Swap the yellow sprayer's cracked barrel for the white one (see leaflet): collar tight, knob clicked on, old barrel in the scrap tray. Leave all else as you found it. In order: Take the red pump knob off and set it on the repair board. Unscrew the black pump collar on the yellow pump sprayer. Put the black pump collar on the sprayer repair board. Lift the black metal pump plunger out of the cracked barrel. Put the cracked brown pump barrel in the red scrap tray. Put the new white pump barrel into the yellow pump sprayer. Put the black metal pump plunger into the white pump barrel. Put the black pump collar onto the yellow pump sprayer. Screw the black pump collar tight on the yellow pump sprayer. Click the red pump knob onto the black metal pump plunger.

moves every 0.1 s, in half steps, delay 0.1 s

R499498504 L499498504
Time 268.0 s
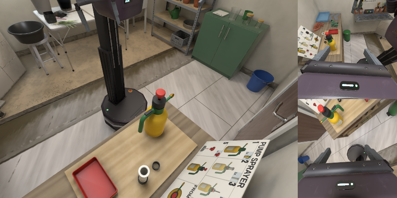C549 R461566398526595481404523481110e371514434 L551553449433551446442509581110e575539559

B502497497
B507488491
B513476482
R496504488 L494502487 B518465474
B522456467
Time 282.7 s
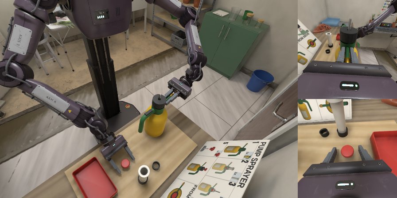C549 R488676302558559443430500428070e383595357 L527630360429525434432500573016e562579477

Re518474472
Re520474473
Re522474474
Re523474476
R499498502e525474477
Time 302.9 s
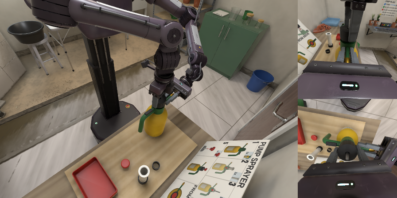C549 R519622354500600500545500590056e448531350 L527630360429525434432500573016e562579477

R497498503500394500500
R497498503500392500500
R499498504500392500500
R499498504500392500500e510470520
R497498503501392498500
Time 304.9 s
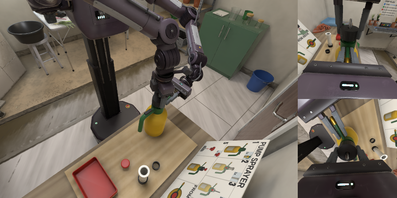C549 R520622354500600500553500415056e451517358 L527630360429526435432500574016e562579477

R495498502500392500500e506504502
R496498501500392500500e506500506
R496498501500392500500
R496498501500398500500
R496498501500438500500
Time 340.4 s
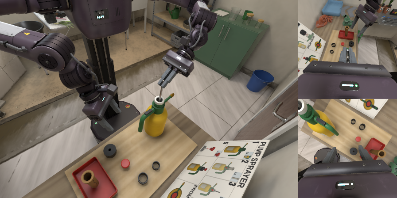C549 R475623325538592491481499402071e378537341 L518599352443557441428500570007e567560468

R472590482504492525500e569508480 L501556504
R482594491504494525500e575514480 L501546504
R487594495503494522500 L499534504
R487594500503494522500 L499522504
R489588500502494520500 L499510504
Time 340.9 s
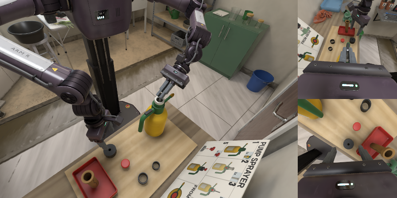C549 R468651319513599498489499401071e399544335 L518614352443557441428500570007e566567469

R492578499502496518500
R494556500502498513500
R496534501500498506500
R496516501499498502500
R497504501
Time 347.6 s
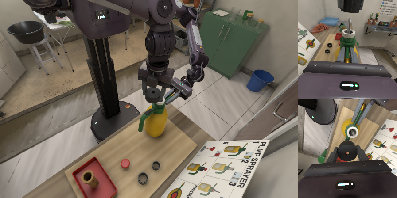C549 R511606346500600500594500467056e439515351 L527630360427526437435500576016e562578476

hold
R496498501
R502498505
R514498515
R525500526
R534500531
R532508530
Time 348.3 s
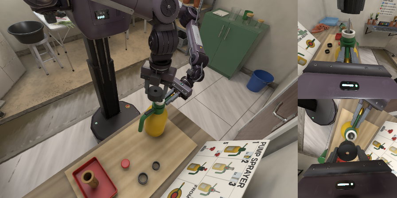C549 R515606349500600500594500467056e442515352 L527630360427526437434500576016e562578475

R521524520
R507534509 L496498501
R499536504
R495532502
R496526501
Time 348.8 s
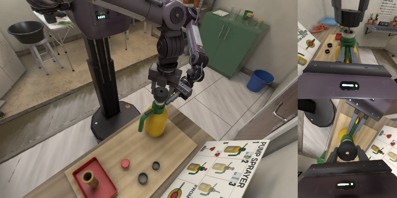C549 R520613354500600500594500467056e448519355 L527630360427526437434500576016e562578476

R496522501
R496522501
R497520501
R497518501
R496514501
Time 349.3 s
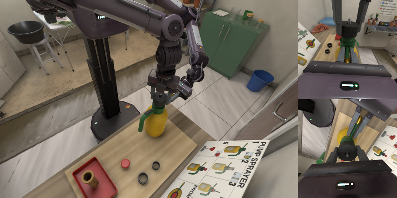C549 R521620354500600500594500467056e450523354 L527630360427526437434500575016e562578476

R496506501
R496502501
hold
hold
R498502499500546500500
R498502499500592500500
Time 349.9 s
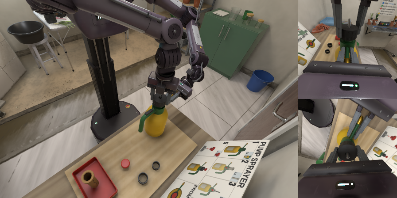C549 R520621354500600500593500462056e450524354 L527630360427526437434500575016e562578476

R496502499501606498500
R496502499501608498500e505516498
R496504499500610500500
R496504499500610500500e506508502
R496502499500610500500e505502504
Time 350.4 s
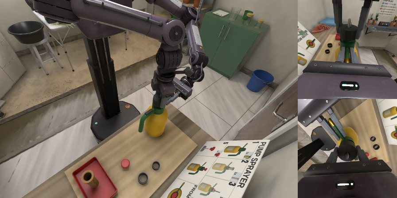C549 R521621353500600500506500400056e450529352 L527630360427526437434500575016e562578476

R496502501498610499500e506508502
R494502500498610499500e504506501
R494504500500608500500e505500504
R496504501500608500500e507502505
R495504502498610499500e506506502
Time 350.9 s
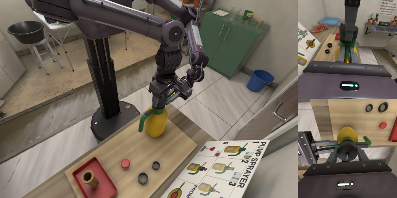C549 R521622353500600500417500444056e449529352 L527630360427526437434500575016e562578476

R495502502498610499500e504512499
R495504502500610500500e506508502
R495504502500610500500e507504505
R495504502500608500500e507502505
R497502503500608500500e507500505
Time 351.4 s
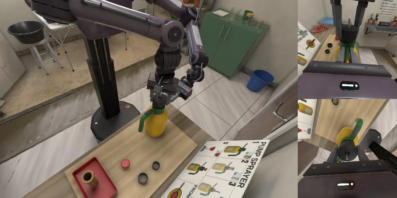C549 R520622353500600500410500544056e449529351 L527630360427526437434500575016e562578476

R497504503500610500500e508508503
R497504503500610500500e506508502
R497504503500610500500e507504505
R497504503500610500500e506508502
R499504504500608500500e506508502
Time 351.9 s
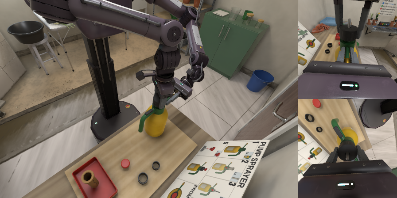C549 R520622353500600500493500600056e449530351 L527630360427526436434500575016e562578476

R499504504500610500500e506508502
R499504504500602500500e507504505
R497502501500562500500
R497502501500522500500
hold
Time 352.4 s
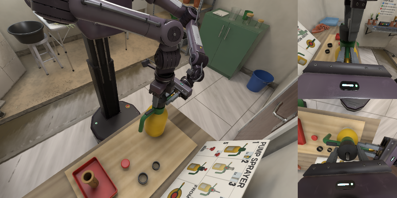C549 R520622354500600500558500582056e449530351 L527630360427526436434500575016e562578476

hold
R497502501500500500514
R497502501500500500509
hold
hold
R497500501500492500500
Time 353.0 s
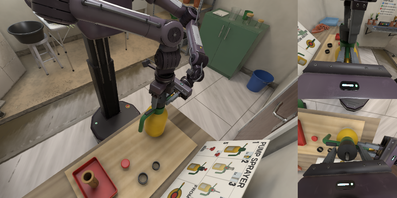C549 R520622354500600500559500581070e449530351 L527630360427526437434500575016e562578476

R496498501500454500500
R496498501500414500500e510476514
R496498501500396500500
R496498501500392500500
R496498501500392500500e510476519
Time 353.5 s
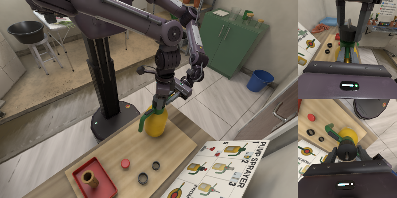C549 R520623354499600500497500600065e450526353 L527630360427526437434500575016e562578476

R497498501500392500500
R497498501500392500500
R496498501500392500500
R494498498501392498500e504494506
R496498501501392498500e504504501
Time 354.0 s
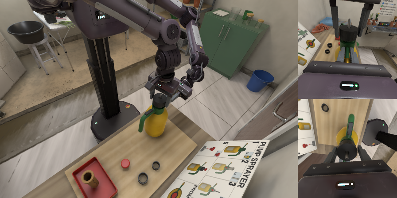C549 R520622354500600500407500538065e451518357 L527630360427526437434500575016e562578476

R496498501500392500500e505502504
R496498501500392500500e508506503
R497498501500392500500e504508499
R496500501500392500500e504508499
R496500501500394500500e506504502
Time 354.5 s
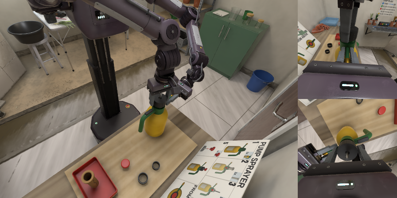C549 R520622354500600500421500439065e451518357 L527630360427526437434500575016e562578476

R497498501500392500500e507502505
R497498501500392500500e505504504
R496498501500392500500e504506501
R496498501500392500500e504508499
R496498499500392500500e506504502
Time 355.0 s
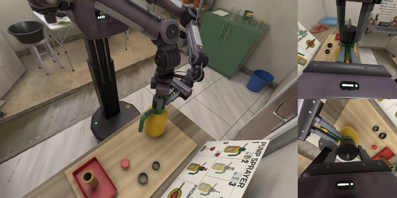C549 R520622354500600499502499400065e451518358 L527630360427526437434500575016e562578476

R496500501500392500500e505502504
R497498501502392501500e506506502
R497498501502392501500e506506502
R496500501500392500500
R496500501500392500500e509488516
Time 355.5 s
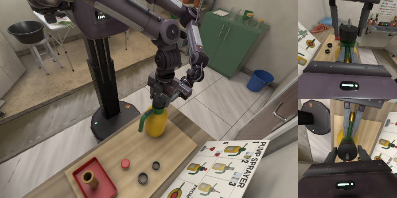C549 R520623354500600500592500461065e451517358 L527630360427526437434500575016e562578476

R497498501500400500500
R496498501500438500500
hold
R496498501
R496498499500500500478
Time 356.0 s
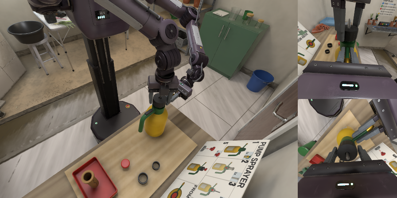C549 R520622354500600500600500508065e452514361 L527630360427526437434500575016e562578476

hold
hold
hold
hold
hold
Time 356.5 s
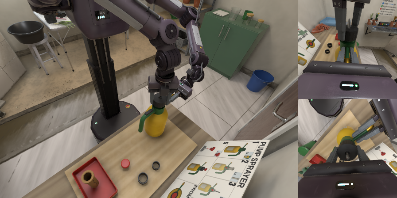C549 R520622353500600500600501509056e452514361 L527630360427526437434500575016e562578476

R496498501501508498500
R497498501501548498500
R497500501500588500500
R497500501500604500500
R497500501501608498500
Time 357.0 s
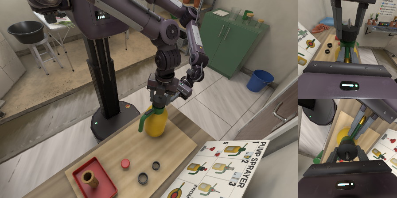C549 R520623353499600500589501454056e451519357 L527630360427526437434500575016e562578476

R497500501499608497500
R497498501498608499500
R497500501498608499500
R497500501499608497500
R496500501499608497500
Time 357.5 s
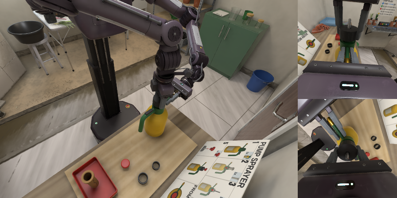C549 R520623354499600500515500401056e450525353 L527630360427526437434500575016e562578476

R496500499498608499500e502522494
R498500499498606499500e506508502
R497500501498608499500e507502505
R496498501498608499500e508508503
R496500501497608501500e507504505
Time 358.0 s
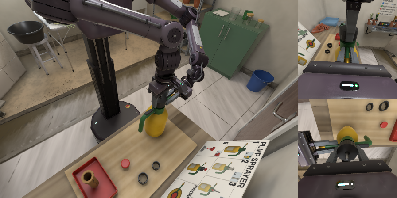C549 R520623354500600500423500437056e449530351 L527630360427526437434500575016e562578476

R496500499499608502500e509506505
R496500501499608502500e509504505
R496500501497608501500e508498507
R496500501499608502500e510500508
R496498501499608502500e509506505
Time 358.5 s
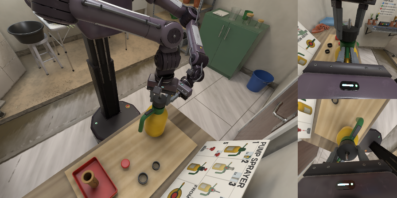C549 R520623353500600500406500535056e449530351 L527630360427526437434500575016e562578476

R496500501499608502500e507504505
R496500501500608500500e509504505
R496500501500608500500e509504505
R496498501500608500500e509504505
R496498501500608500500e507502505
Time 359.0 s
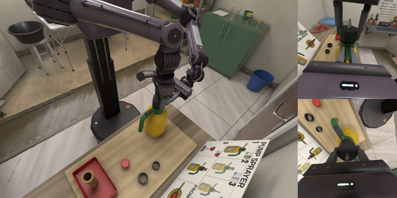C549 R520623353500600499493501600056e449530351 L527630360427526437434500575016e562578476

R496498501500610500500e507502505
R496498501500602500500e506508502
R497498501500562500500
hold
hold
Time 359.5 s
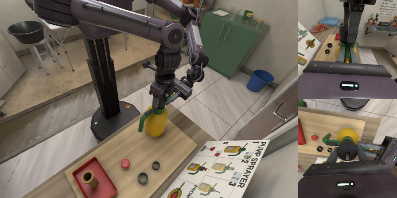C549 R520623353500600500558501581056e449531351 L527630360427526437434500575016e562578476

R495498502501500498500
hold
hold
R497498501500500500514
R497498501500500500510
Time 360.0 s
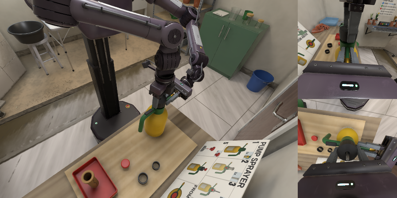C549 R520623353500600499559501581056e449531351 L527630360427526437434500575016e562578476

hold
hold
hold
hold
R496500501500492500500
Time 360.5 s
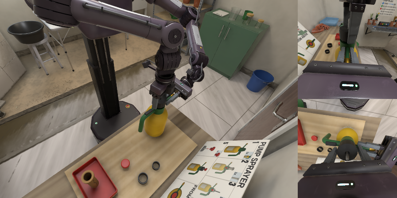C549 R520623353500600500558501581066e449531351 L527630360427526437434500575016e562578476

R496500501500454500500
R495498502500414500500e510476514
R496498501500396500500
R496498501500392500500
R496498501502392501500e512474519
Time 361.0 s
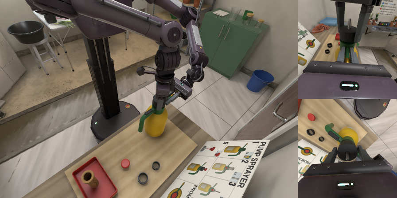C549 R520623354500600500497500600066e450527353 L527630360427526437434500575016e562578476

R497498501500392500500
R497498501500392500500
R496498501500392500500
R496498499500392500500e506494508
R496498501500392500500e505502504
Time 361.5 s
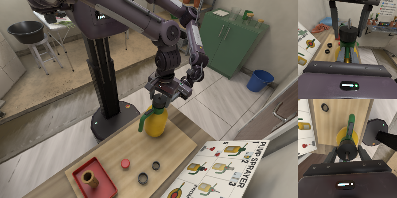C549 R520623353499600500407500538066e451519357 L527630360427526437434500575016e562578476

R496500501500392500500e504504501
R496498501500392500500e503508499
R496498501500392500500e503508499
R497500501500392500500e506504502
R496498501500394500500e507500505
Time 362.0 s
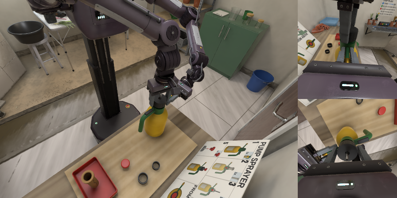C549 R520623353500600499421499439066e451519357 L527630360427526437434500575016e562578476

R496498501502392501500e505502504
R497498501502392501500e504506501
R497498501500392500500e506506502
R496500501500392500500e504504501
R496500501500392500500e504504501
